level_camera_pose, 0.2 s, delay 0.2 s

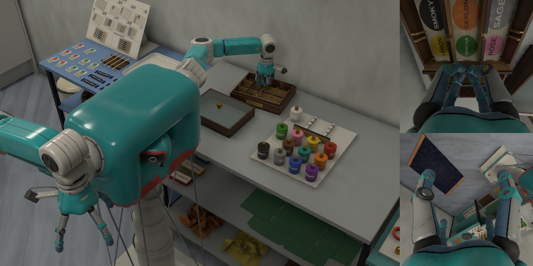R -271 803 647, 0 100 0, 60 0 80, 126, tips 0 -73 123, 72 0 123, 0 72 123, -72 0 123. L 256 1239 1788, -2 100 4, 23 4 -97, 3, tips 0 8 122, 9 0 122, 0 -9 123, -9 0 122. Base. Camera 2109, -2 65 76, 100 3 0
R432701412500600500560500580126t500500500i500500500m500500500r500500500 L564810697498600504523504403003t500500500i500500500m500500500r500500500 B500500500

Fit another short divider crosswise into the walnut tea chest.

L564813697498600504523504403000t500477482i466500466m500536466r534500468
